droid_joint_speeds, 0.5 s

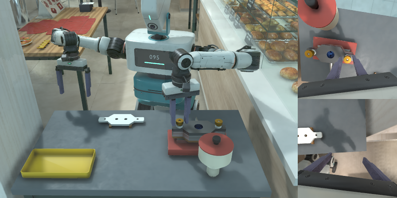R joints 146 80 -121 127 -73 98 -138, 343 -340 94, 14 1 -99, 8 -100 0, 128. L joints 114 39 -95 89 -71 101 -96, 477 201 125, -1 0 -100, 54 -84 0, 42. Torso joints 192. Base. Camera 1384 386 788, -81 -27 -52, -31 95 -3

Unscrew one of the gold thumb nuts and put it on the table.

[0.00, 0.00, 0.00, 0.00, 0.00, 0.00, 0.00, 0.00, -0.10, 0.02, 0.14, 0.02, -0.08, 0.06, -1.45, 0.87, 0.000, 0.000, 0.000, 0.000]
